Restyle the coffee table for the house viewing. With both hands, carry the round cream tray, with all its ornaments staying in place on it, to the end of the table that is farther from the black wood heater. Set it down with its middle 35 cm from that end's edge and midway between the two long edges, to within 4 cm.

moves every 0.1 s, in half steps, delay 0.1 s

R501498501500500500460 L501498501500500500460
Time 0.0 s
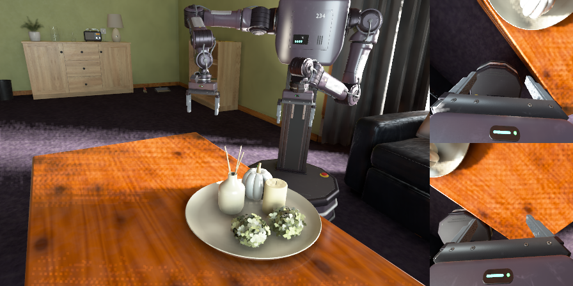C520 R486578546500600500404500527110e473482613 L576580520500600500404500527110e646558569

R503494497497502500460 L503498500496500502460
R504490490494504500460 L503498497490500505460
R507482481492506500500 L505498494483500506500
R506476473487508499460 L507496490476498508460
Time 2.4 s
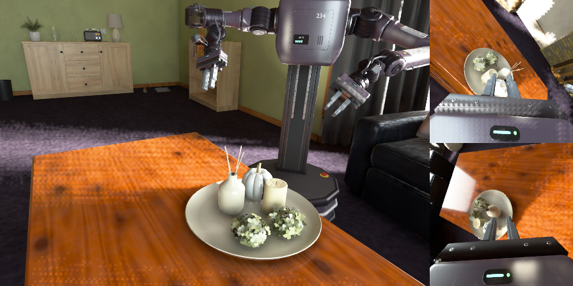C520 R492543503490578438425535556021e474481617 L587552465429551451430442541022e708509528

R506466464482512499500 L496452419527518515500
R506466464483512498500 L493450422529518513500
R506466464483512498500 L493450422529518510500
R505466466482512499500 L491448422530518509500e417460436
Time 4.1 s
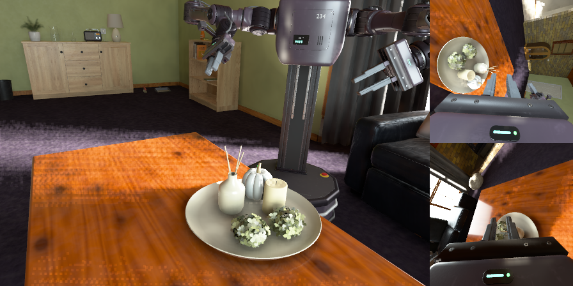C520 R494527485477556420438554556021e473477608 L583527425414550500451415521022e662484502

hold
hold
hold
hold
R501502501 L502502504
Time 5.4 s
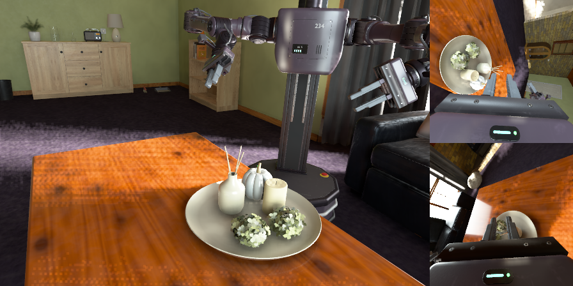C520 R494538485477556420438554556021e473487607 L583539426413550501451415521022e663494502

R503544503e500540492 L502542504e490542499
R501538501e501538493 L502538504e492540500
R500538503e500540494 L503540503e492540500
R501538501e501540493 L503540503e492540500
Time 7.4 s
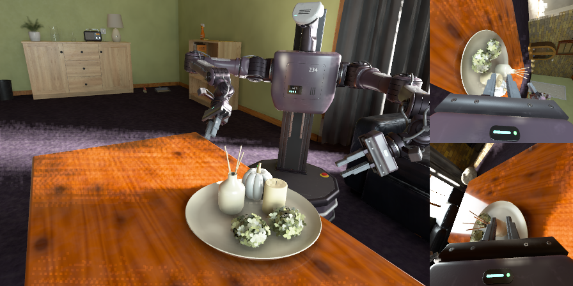C520 R494584485477556420438554556021e473532607 L583584426413550501451415521022e663540502

R501540501e500542494 L502542504e493544499
R501540501e500540494 L502540504e493542499
R501538501e500538494 L503538503e493540499
R501538501e500540494 L503538503e493540499
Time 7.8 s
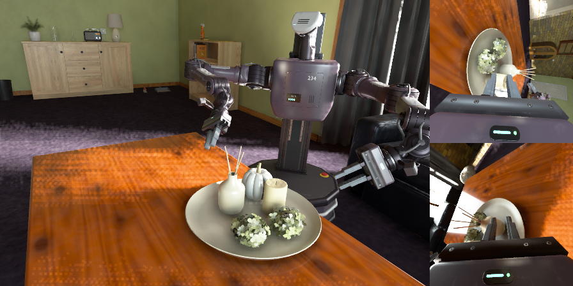C520 R494593485477556420438554556021e473541607 L583593426413550501451415521022e663549502

R501536501e500538494 L500536503e493538499
R500534500e500536494 L500534503e493538499
R501536501e500538494 L502536504e493540499
R501540501e500540494 L503540503e493542499
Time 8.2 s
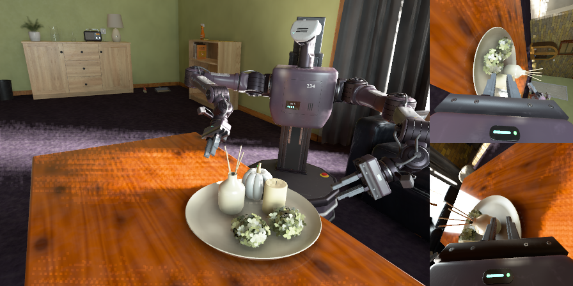C520 R494602485477556420438554556021e473549607 L583602426413550501451415521022e663557502

R501538501e500540494 L500540503e493542499
R501540501e500542494 L500540503e494542500
R501540501e500542494 L500540503e494542500
R501540501e500540494 L503540503e494542500
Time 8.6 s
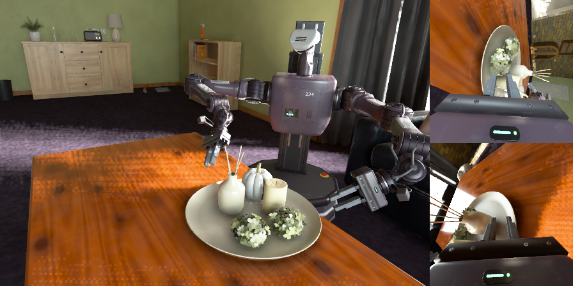C520 R494611485477556420438554556021e473558607 L583611426413550501451415521022e663566502

R500534500e500538494 L503536503e493540499
R501528501e500536494 L501530501e494536500
R501522501e501532496 L500522503e494530500
R501516501e500522494 L502514504e494522500
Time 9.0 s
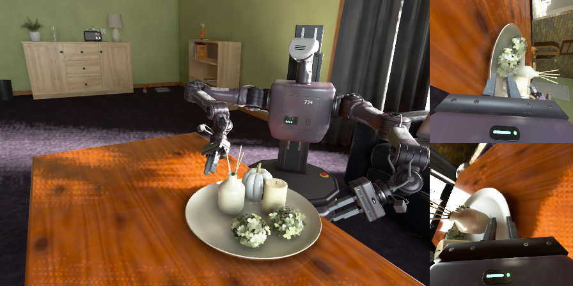C520 R494619485477556420438554556021e473567607 L583619426413550501451415520022e663575502

R500508500e500510494 L500508503e494512500
Le494504500
R500500503
L503500503
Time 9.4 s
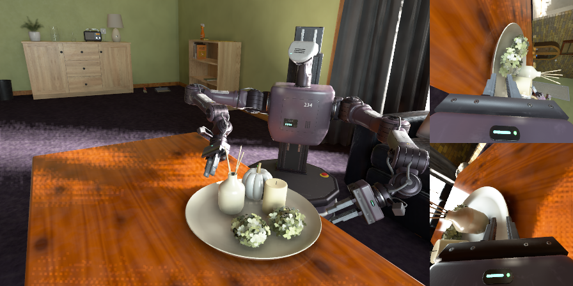C520 R494620485477556420438554556021e473570607 L583620426413550501451415521022e663578502

R501500501
hold
R500504500 L500502503
R500518500 L499518501
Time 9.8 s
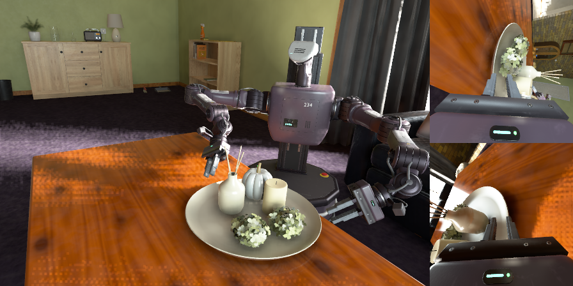C520 R494620485477556420438554556021e473570607 L583621426413550501451415521022e663578502

R500532497 L496532499
R498536490 L490536499
R495532485 L486530500
R495526482 L482522502
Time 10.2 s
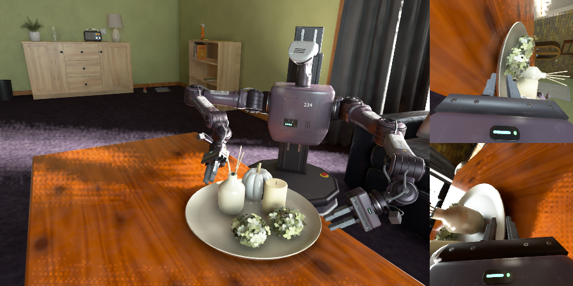C520 R493627483477556420438554556021e473571606 L581627425413550501452415521022e660580502

R497520483 L480518503
R497514483 L480514503
R497512483 L483510503
R498508487 L487506502
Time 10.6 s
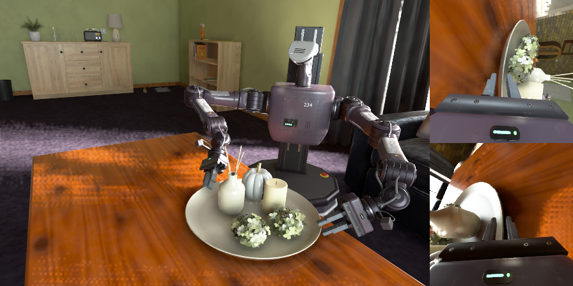C520 R492632479477556420438554556021e474572601 L577631425413550501451415521022e656582502

R497504492 L492504503
L494500503
R500500500
L500500503
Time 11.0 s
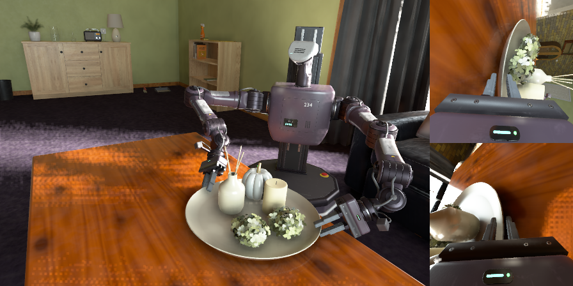C520 R492633478477556420438554556021e474572599 L575632425413550501451415521022e653583502

R503500500500502500479 L502500504500500500478
hold
hold
hold
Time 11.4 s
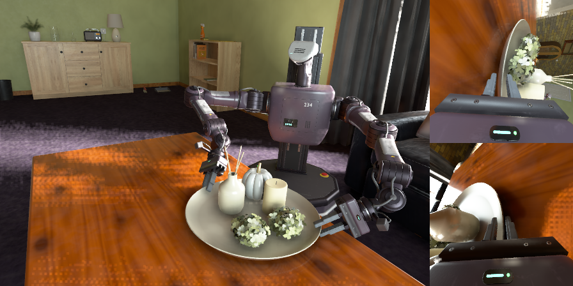C520 R492633478477556421438554557011e474571599 L575632425413550501451415521018e653583502

R499500501
hold
hold
hold
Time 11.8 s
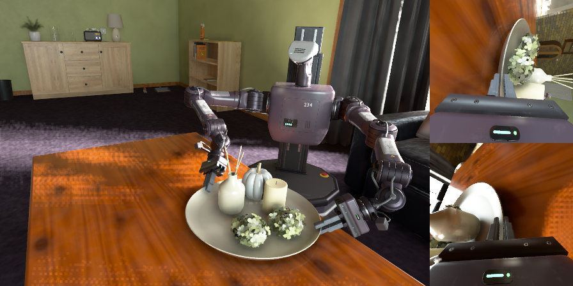C520 R492633477477556420439556556009e474572599 L575632425413550501452415522009e653583502

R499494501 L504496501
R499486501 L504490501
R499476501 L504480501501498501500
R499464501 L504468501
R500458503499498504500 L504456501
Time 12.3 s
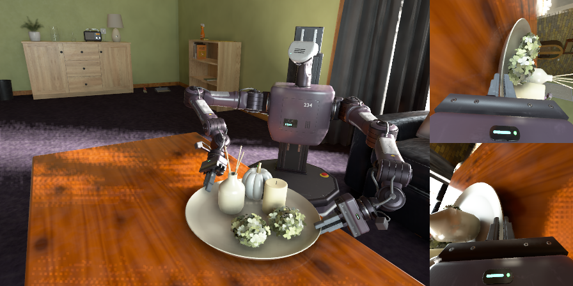C520 R492632477477557421439555557009e474571599 L575632425414551501450416522009e654582502

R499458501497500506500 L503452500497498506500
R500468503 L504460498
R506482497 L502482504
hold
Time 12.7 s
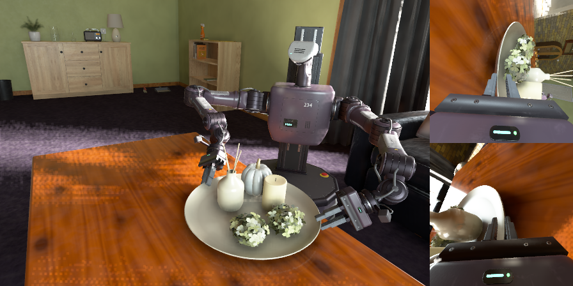C520 R491626478477557421438554557021e474571601 L575626425414551500451416522024e656580502

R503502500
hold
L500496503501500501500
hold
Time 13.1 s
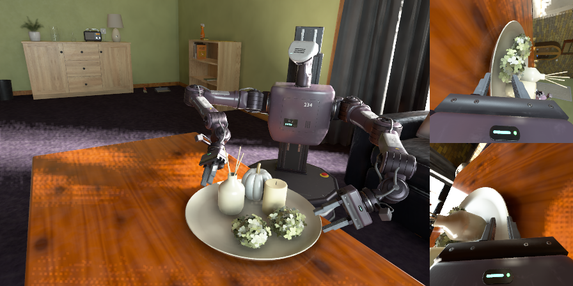C520 R492625477477556420438554556024e474570600 L575625425413550500452415522048e656580502

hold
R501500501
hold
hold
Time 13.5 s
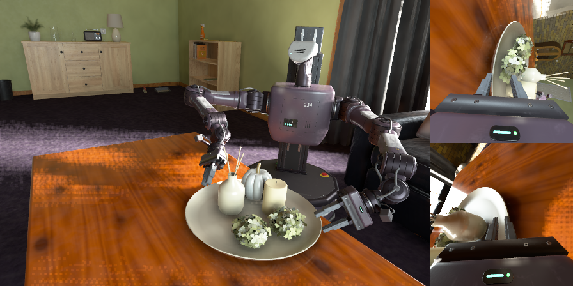C520 R492626477477556420438554556006e474571600 L576626425413550500451415521033e656580502

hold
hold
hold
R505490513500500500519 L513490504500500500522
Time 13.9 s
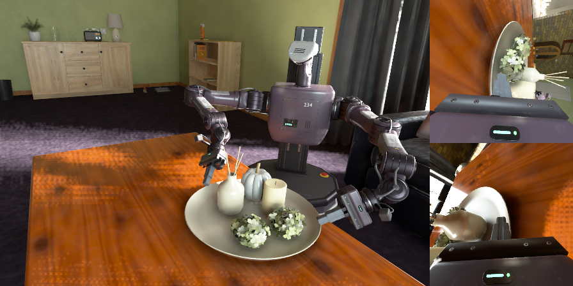C520 R492626478477556420438554556000e474570601 L575625425413549500452415521000e655580502

R508482524499500499500 L524484504
R509478528 L528480502
R509482528498500496500 L526486505
R509492522498500493500 L521500504
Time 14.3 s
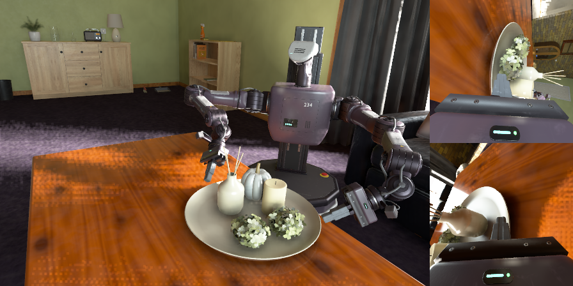C520 R493623482477555420438555556000e473571605 L579622425413550500452415522004e659579502

R509504520497500492500 L514514502
R506520511497502492500 L506526503501500499500
R503528503497502492500 L500528503
R498528490 L489526503
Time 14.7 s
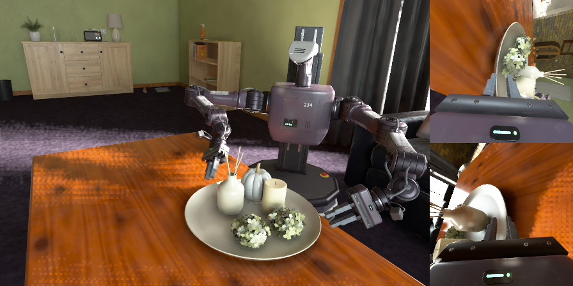C520 R495624486480555419442560555019e473573609 L582625425413550501451415521022e661580502

R497524483 L482520502
R497520477 L476516502
R495516476 L476514502
R495514479 L477512503
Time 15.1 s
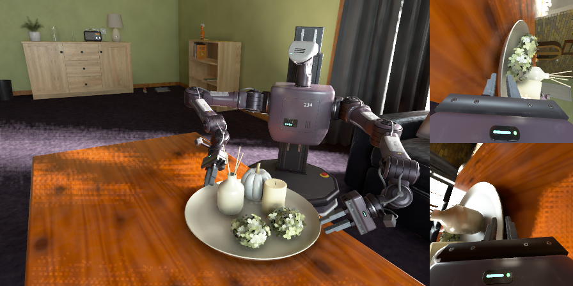C520 R494630482481555419443562555019e473574606 L578630425413550501451415521022e656582502

R497510483 L483508503
L490502505
R501498499
hold
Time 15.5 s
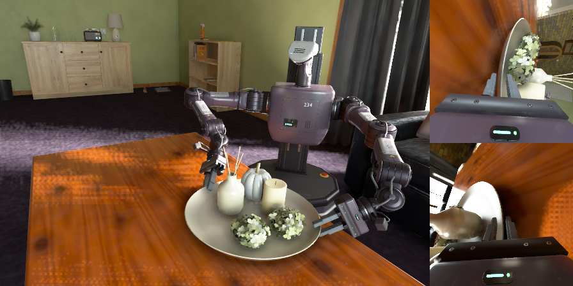C520 R493633478481555419443561555019e473574602 L574632425414550501451415521022e653583502

R500498500500500500481 L503498503500500500478
hold
hold
hold
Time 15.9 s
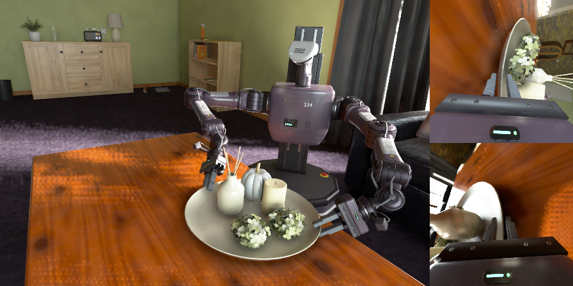C520 R493633478481555419443562555019e473574602 L574632425414550501451415521022e653583502

hold
hold
hold
hold
hold
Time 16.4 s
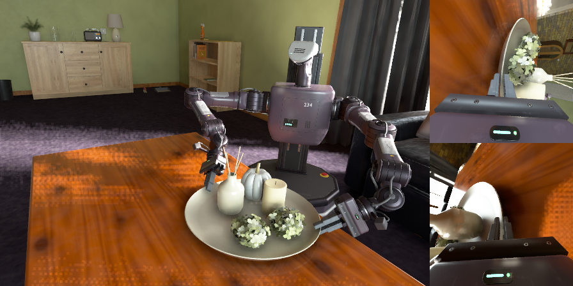C520 R493633478481554418444563554006e473574602 L574632425414551501451416522009e652583502

hold
R501496501
hold
R503496500
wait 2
R503490500 L500494503
R503484500499498504500 L499488504
R503474500 L499476504502500504500
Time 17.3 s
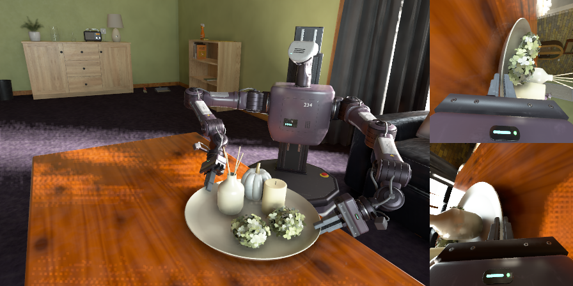C520 R493632478481555419444562555006e473574602 L574632425414551501450416522009e653583502

R503464500e501486499 L499464504500500506500
R503458500499500504500 L499454504
R504456501 L499456504
R504470501496500504500 L500464503
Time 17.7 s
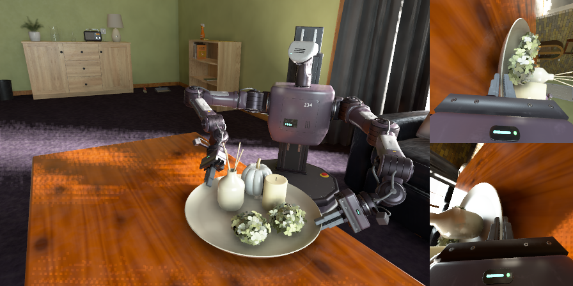C520 R493627478481555419444562555006e473572603 L574627425414551501450416522009e654581502

hold
L499484504
L500490506500498506500
hold
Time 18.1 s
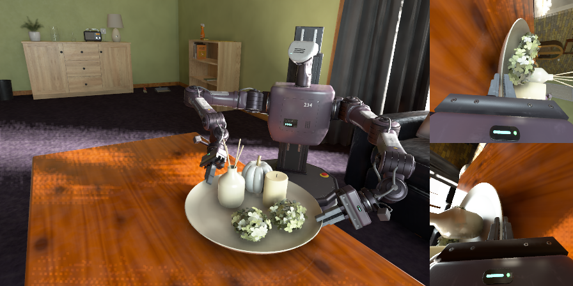C520 R493625478481554418444563554006e473572604 L574625425414551500450416522009e655579502

L499488504500500506500
L499488504
hold
R501490501 L499488507
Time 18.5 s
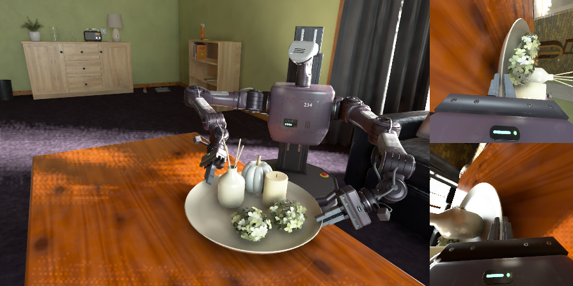C520 R493625478481554418444563554006e473572604 L574625425414551500450416523009e655579502

R496490507 L493488510
R489488512 L486486517
R479486519497498506500 L475484526500498506500
R467486526 L467484535499498507500
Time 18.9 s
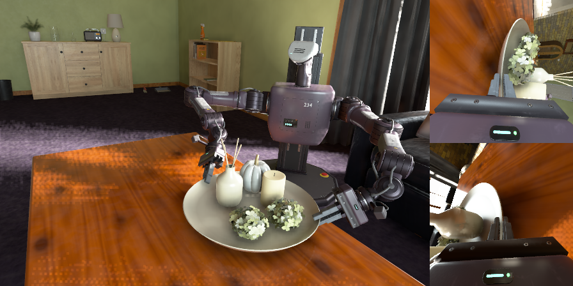C520 R491625480481554418443563554006e473572606 L572625427414551500450416523009e657580502

R456486535497498506500 L457486545
R446486543496498504500 L448484552500498506500
R438488551496498504500 L438484563500498506500
R432488554497496506500 L434486567500498506500e509532505
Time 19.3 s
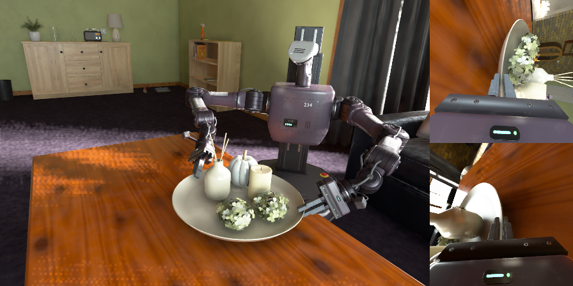C520 R480624488482552417442563552006e474576618 L562624436414550497450416523009e664587503

R428488556499496504500 L431488570e499526504
R428486556 L431488570502500507500e489526503
R430488557499498504500 L431488570502500507500e482524502
R430490557499496504500 L431488567500498506500e476522502
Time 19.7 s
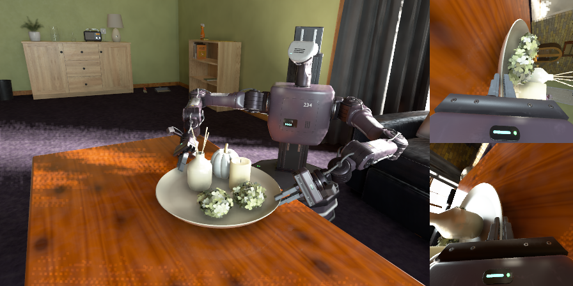C520 R464623500484552416441563551006e478581633 L547623451413550495450416522009e665593504

R428490556499496504500e518520536 L430488569502498504500e470520502
R428490556 L430488569e465518502
R428490556499498504500 L430490569502500504500e461516504
R428488556499496504500 L430490569500498506500e458516504
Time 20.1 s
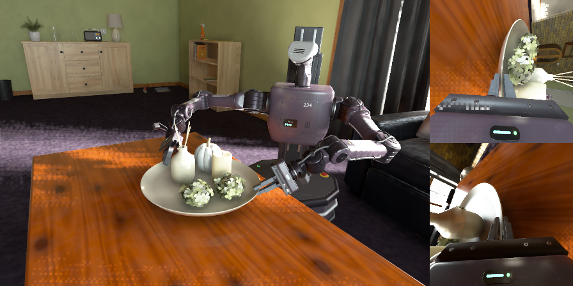C520 R447623513486552416440563549006e482585642 L532623465414550493450416521009e660596504

R430488557 L431490570e455514504
R430490557497496506500 L431492570503500506500e451512506
R428490556 L430490569503498506500e445510509
R428490556499496504500 L430490569e442510512
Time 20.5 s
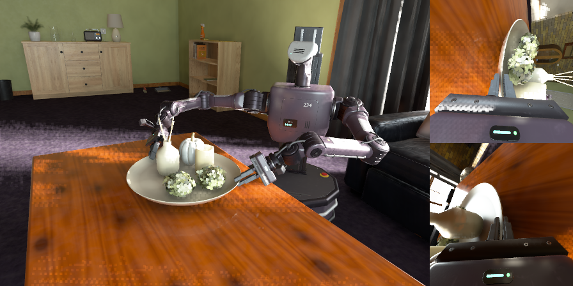C520 R431623525488552416438563548007e484586646 L516623479414550491449416520009e650598505

R431490556 L431490570500500506500e441508513
R431490556499496504500 L431490567500498506500e438506516
R429490554 L431488567e435504519
R429490554499496504500 L431490570502498504500e434504523
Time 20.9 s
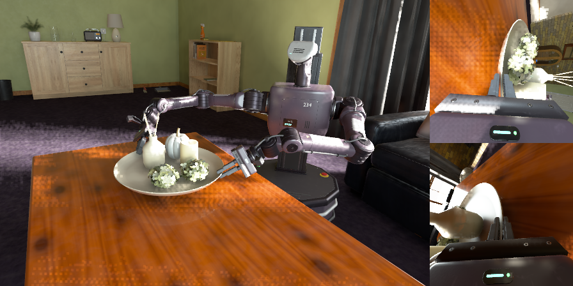C520 R414623537490552415437563546007e483584645 L501622494414550488449416519009e638599507

R429490554 L433492568e433502527
R429490554499498504500 L431490567e432500532
R434494553499496504500 L434496564500498506500e435500534
R436500550 L440502561e442500536
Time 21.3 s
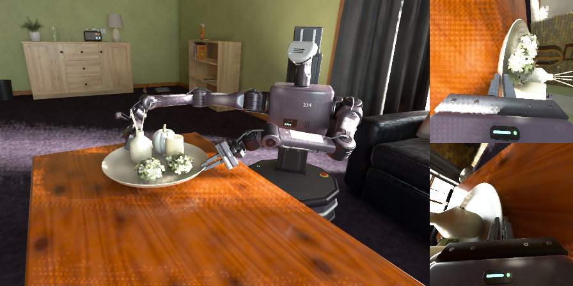C520 R398623550492552415437563545007e479581637 L486623508414550487449416518009e623599513

R449506540 L452508551e451504534
R463512528499498504500 L463514539503500506500e464508529
R478514518 L477516528504500504500
R489514512500498503500 L488516519
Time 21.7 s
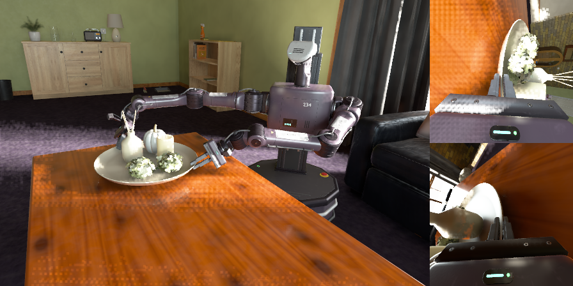C520 R387628558493552415436563544007e474578621 L476627517414550485448416517009e612599520

R497510506 L496514510504502504500
R503508503501500501500e501508501 L499514504
R506502503 L500508503e496504504
R506502503 L501504501e497496500
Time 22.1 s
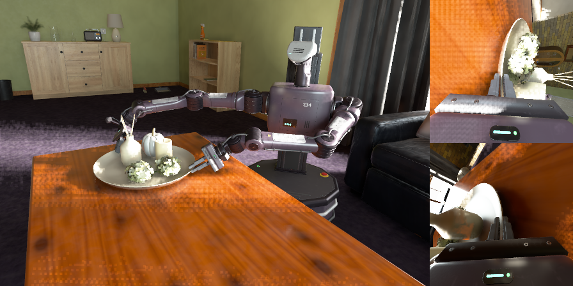C520 R386632558492553415436563545006e474579620 L474632519415550486448416516009e611601522

L501500501503500503500e496498502
R507498501 Le496504504
R507498501503498503500
hold
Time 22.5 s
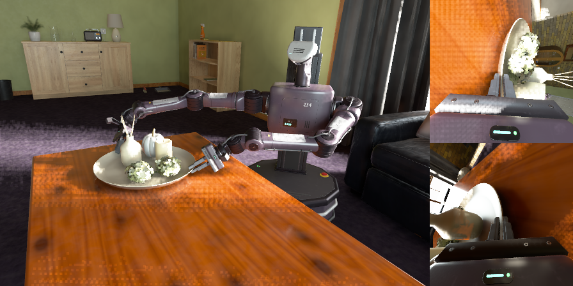C520 R386633559493553415436563545006e474580621 L474632519414550487449416516009e610600522

hold
R507500501501496501512 L501506501503500503514
hold
hold
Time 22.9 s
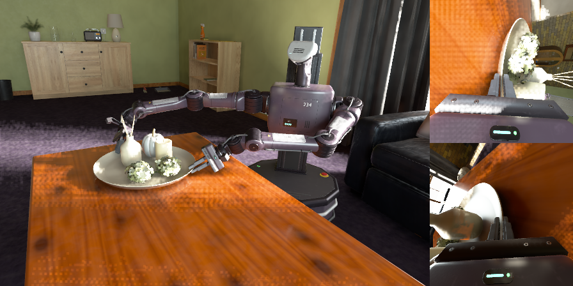C520 R386633559493553415436563544006e474580620 L474632519414549487449415516009e611600522

hold
hold
R503500503501500501500
R503498503 L506504497
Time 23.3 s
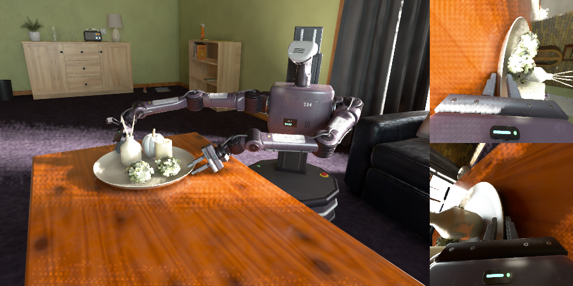C520 R386633558493553415435562544018e474580620 L474632519414549487450415515022e610601522

R503492511 L513498498
R505486521 L523490499
R505478527 L528482502
R506472528 L531476505
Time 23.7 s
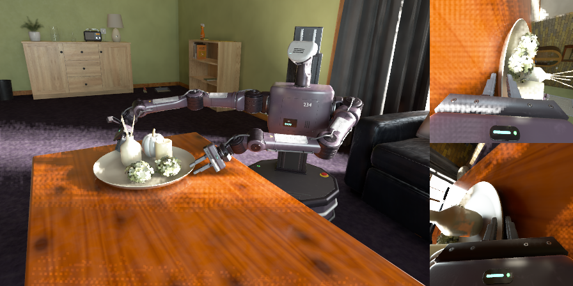C520 R386632561493553416435562545018e474579621 L477631519414549487450415515023e613601521

R507462531 L536468506e524514489
R509452534 L541458506
R518442533 L544448509
R524440530e499478475 L543446510e519504488
